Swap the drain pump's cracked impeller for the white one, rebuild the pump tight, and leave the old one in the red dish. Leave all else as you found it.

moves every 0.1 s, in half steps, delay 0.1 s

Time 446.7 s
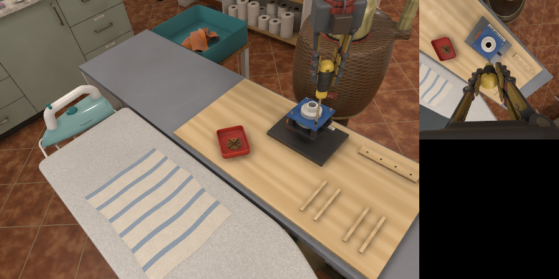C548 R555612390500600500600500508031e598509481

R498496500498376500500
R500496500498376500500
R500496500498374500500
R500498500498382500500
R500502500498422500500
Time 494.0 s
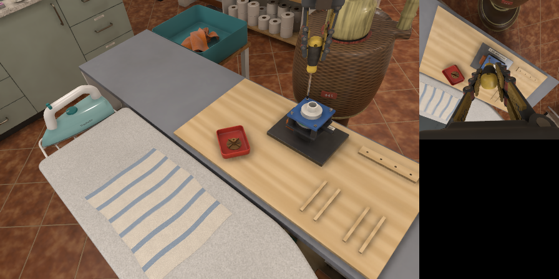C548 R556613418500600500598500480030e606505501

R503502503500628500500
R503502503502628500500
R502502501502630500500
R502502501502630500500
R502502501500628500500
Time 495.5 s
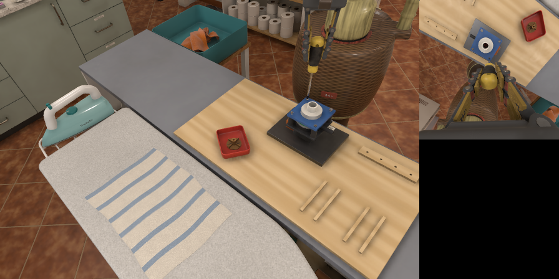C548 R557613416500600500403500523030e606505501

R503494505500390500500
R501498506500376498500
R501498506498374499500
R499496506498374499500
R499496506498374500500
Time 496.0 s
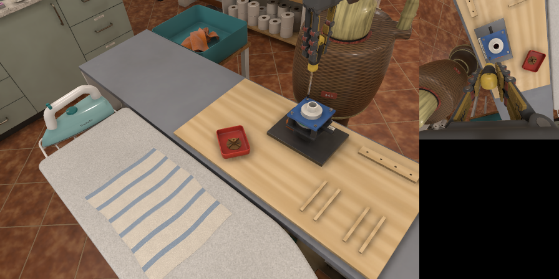C548 R557613417501600500418500443030e606505501

R499496506498376500500
R499498506498374500500
R498498507498374500500
R495498505500374500500
R495496505500374500500
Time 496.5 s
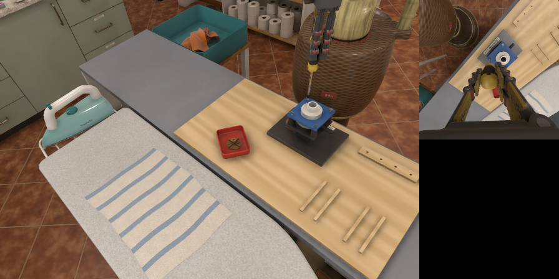C548 R557613418501600499501499400030e607505502

R497496503498374500500
R497496503498374500500
R497496503498374500500
R496496501498374500500
R496498501498374500500
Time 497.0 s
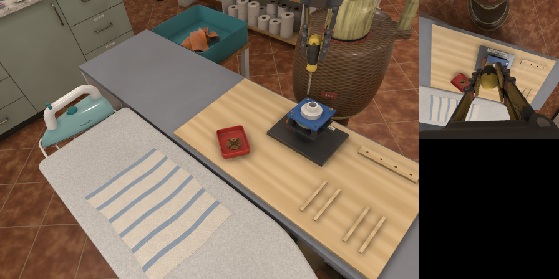C548 R556612418501600500594500465030e606505502

R498498500498374500500
R498498500498374500500
R500496498498374500500
R500496498498374500500
R500496498498374500500
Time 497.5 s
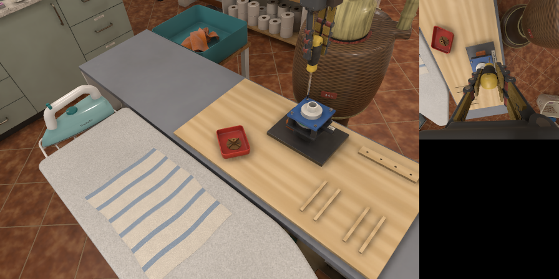C548 R555613418500600500575500567030e606505501

R500498500498400500500
R500504502498446500500
R501506504
hold
hold
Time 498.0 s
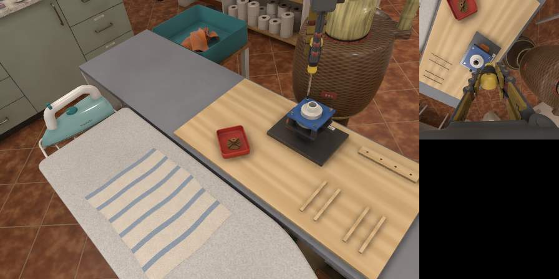C548 R556613417500600499516501599031e606505501

hold
R499500502502550500500
R499502504502598500500
R499502506502624500500
R500502508500628500500
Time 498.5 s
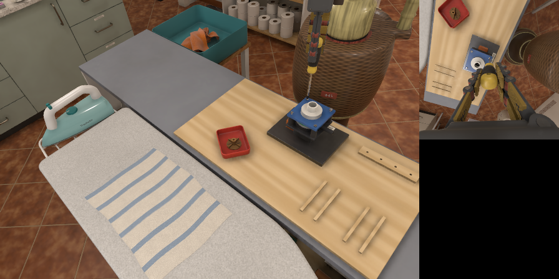C548 R555613417500600500546500589030e606505500

R500502508500628500500
R502502508502628500500
R501502506502628500500
R503502505502628500500
R503502505502628500500
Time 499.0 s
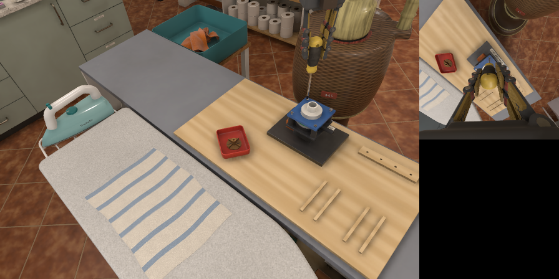C548 R556613418500600500600500501030e606505501

R503502505502628500500
R503502505500630500500
R503502503500630500500
R503502503502628500500
R502502501502628500500
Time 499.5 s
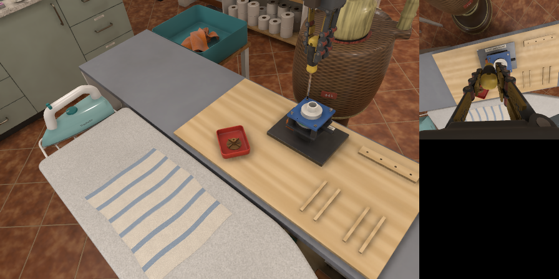C548 R557613418500600499547499412030e607505502

R502502501502628500500
R502502501502628500500
R500502502500628500500
R500502502500628500500
R498502500501630498500
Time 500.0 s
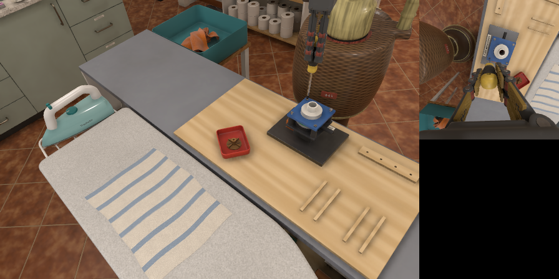C548 R557613417500600500444500417030e606505501

R498502500501630498500
R498502500502628500500
R499500502500620500500
R499496502500580500500
R499492504500528500500
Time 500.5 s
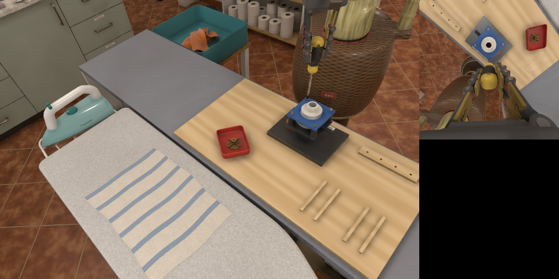C548 R557614416500600500400500501030e606505501

R501490504500460500500
R503492505500408500500
R503496505500380500500
R501498506498374500500
R501496506498374499500
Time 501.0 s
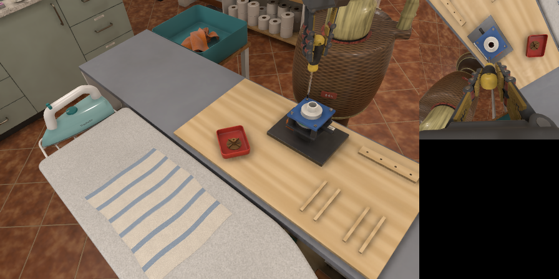C548 R557613417500600500404500473030e606505501

R499496506500374498500
R499496506500374500500
R498498507498374500500
R498498507498374500500
R498496507498374500500
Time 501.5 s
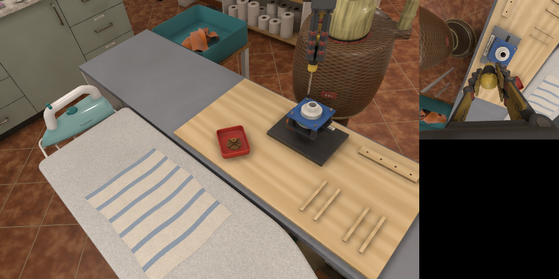C548 R557613418500600500479500402030e607505502

R497496505500374500500
R497496503500374500500
R497498503498374500500
R497498503498374500500
R497496503498374500500
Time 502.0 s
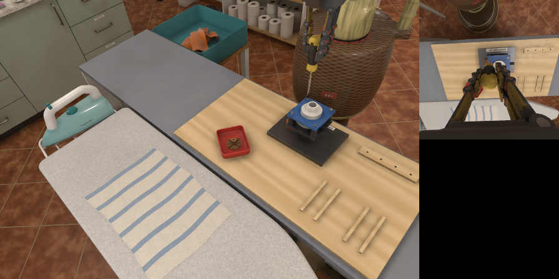C548 R556613418500600500570500428030e606505502

R496496501498374500500
R496496499498374500500
R498498500498374500500
R498496500498374500500
R500496500498374500500
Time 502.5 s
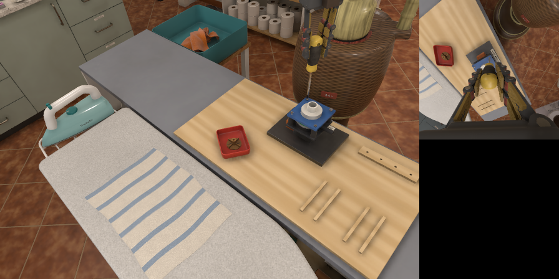C548 R555613418500600500592500539030e606505501

R500496498498374500500
R500498498498382500500
R500502500498424500500
R500506502500468500500
R501504504
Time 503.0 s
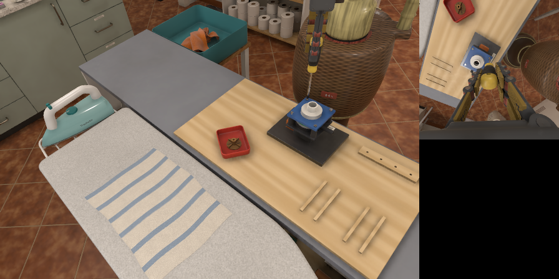C548 R555613417501600500520500598030e606505501

hold
hold
R499502504500550500500
R499502506500598500500
R499502506500624500500
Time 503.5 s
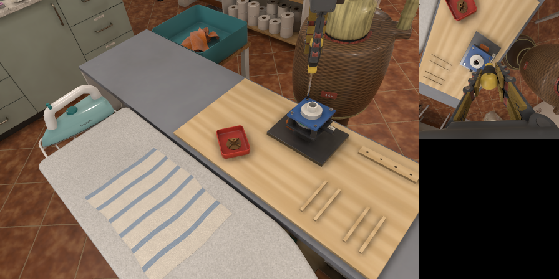C548 R556614417500600500526500596030e606505500

R499502506502626500500
R499502506502628500500
R501502506502630500500
R502502508500628500500
R502502508500628500500
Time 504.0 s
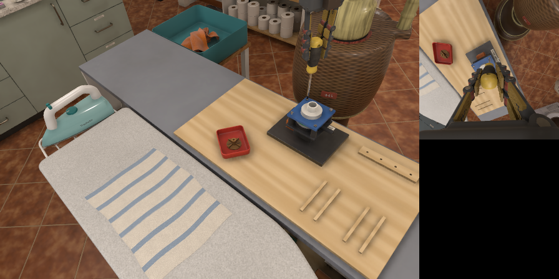C548 R556614418500600500594500533030e606505501

R503502505502628500500
R503502503502628500500
R503502503502628500500
R503502503502628500500
R503502503500630500500
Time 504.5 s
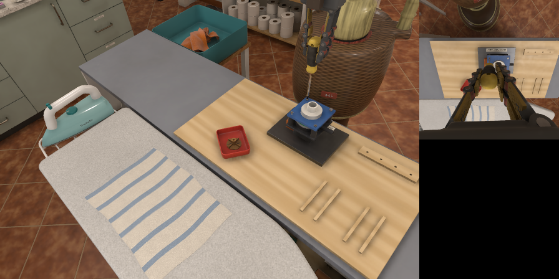C548 R556614418500600500565500424030e606505501

R503502503502628500500
R502502501500628500500
R502502501502628500500
R500502500502630500500
R500502500501628498500
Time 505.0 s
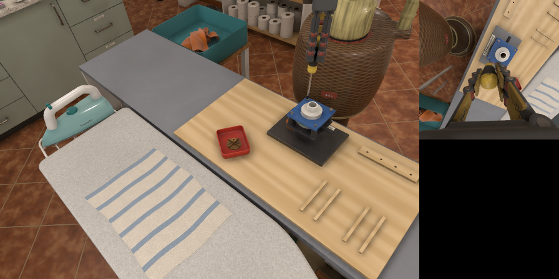C548 R557614417500600500463499407030e606505501

R498502500500628498500
R499502502500628500500
R499502502500630500500
R498500500502622500500
R499496502502580500500
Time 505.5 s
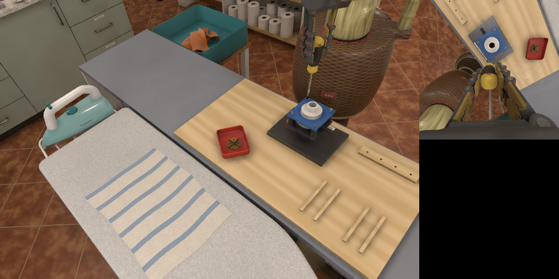C548 R557614417500600499401500490030e606505501

R500492502500526500500
R501490506498460500500
R503492505498408500500
R501496506500380500500
R501498506500376500500
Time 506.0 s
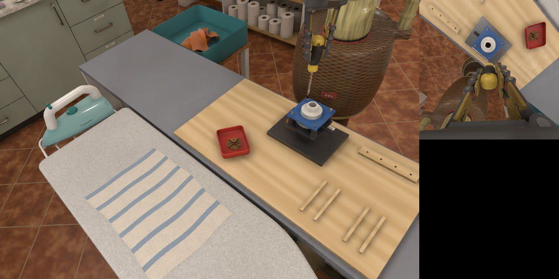C548 R557613417500600499400500494030e606505501

R499496506500376498500
R499496506498374499500
R499496506498374500500
R499498506498374500500
R499498506500374500500
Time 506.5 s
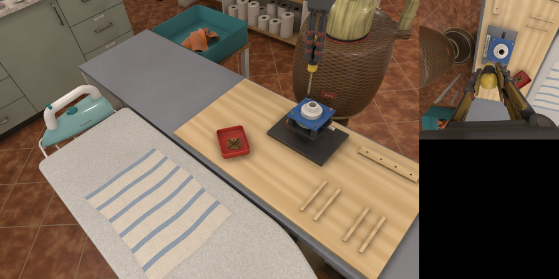C548 R557613417500600499458500409030e607505502

R497498505500374500500
R495496505498374500500
R495496505498374500500
R497496505498374500500
R497496503498374500500
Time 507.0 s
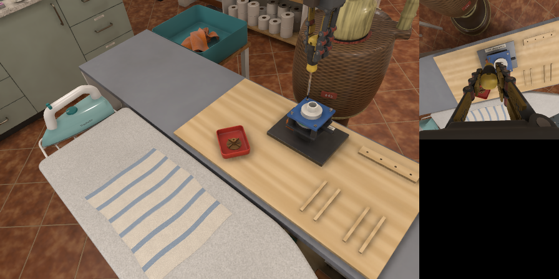C548 R556613418501600500561499421030e607505502

R496498501498374500500
R496498501498374500500
R498498500499374502500
R498496500499374502500
R498496500500374500500
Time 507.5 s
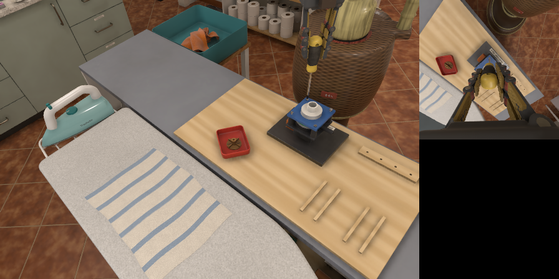C548 R556613418500600499598500518030e606505502

R500496498500374500500
R500496498498374500500
R500496498498382500500
R500502502498422500500
R500506502
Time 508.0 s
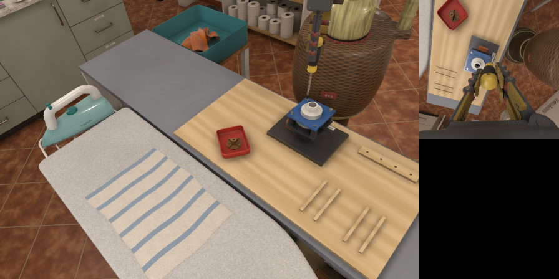C548 R555613417500600500531500595030e606505501

hold
R499500502500500500500
hold
hold
hold
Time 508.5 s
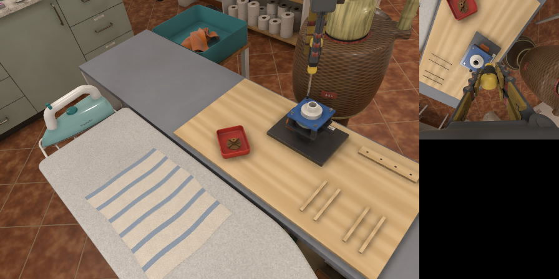C548 R556614417500600500517500599030e606505500

R499502504500550500500
R499502506500600500500
R499502506500628500500
R499502506502630500500
R501502506502630500500
